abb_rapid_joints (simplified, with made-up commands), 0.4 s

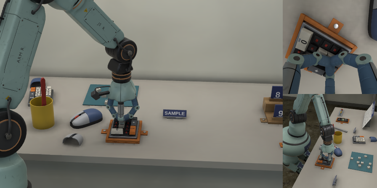R joints 40 14 116 12 41 -51, 310 -264 832, 1 0 -100, 100 6 1, 0, tips 0 -5 131, 6 3 131, -5 3 131. Torso joints 145. Base. Camera -994 -471 1592, 89 10 -45, 11 -99 0
MoveAbsJ [39.5,14.2,116.2,11.6,41.1,-51.1], v10, fine, tool0;
g_MoveTo 0.0;
Set_thumb [0.0,-5.5,130.6];
Set_index [5.6,3.4,131.0];
Set_middle [-5.4,3.4,131.1];
Set_torso [144.9];
Set_base [0.0,0.0,0.0];

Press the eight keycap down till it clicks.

MoveAbsJ [39.7,13.0,115.7,11.1,43.2,-50.7], v30, fine, tool0;
g_MoveTo 21.2;
Set_thumb [0.0,13.2,115.8];
Set_index [-18.2,-10.9,105.7];
Set_middle [18.8,-11.3,105.3];
Set_base [0.0,-0.1,0.0];
